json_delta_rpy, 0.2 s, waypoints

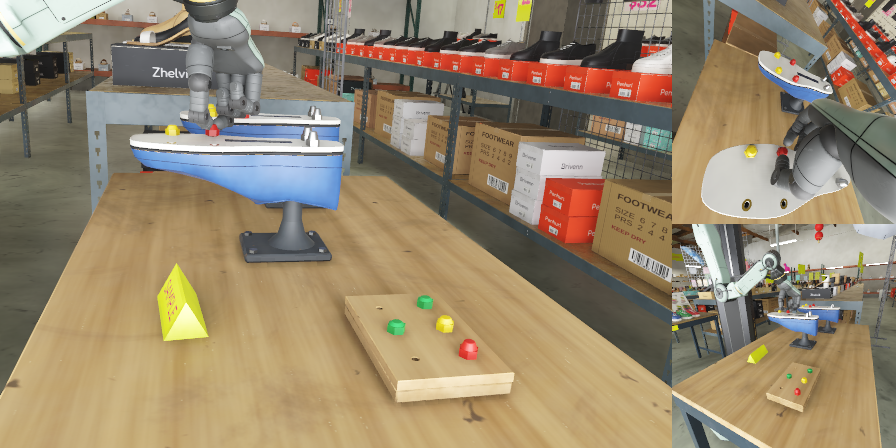R 146 419 163, 9 -11 -99, -61 78 -14, 8, tips 22 37 128, 23 76 131, 8 52 90, -13 48 79. Base. Camera 932 64 297, -77 56 -29, 57 82 6

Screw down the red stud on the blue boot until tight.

{"arm": {"position": {"x": -1.0, "y": 1.9, "z": -0.1}, "rotation": {"roll": 0.0, "pitch": 0.0, "yaw": 19.5}, "thumb": {"thumb_x": -0.1, "thumb_y": 0.1, "thumb_z": 0.0}, "index": {"index_x": -0.3, "index_y": -0.3, "index_z": -0.1}, "middle": {"middle_x": 0.0, "middle_y": 0.2, "middle_z": 0.3}, "ring": {"ring_x": 0.0, "ring_y": 0.0, "ring_z": 0.1}}}
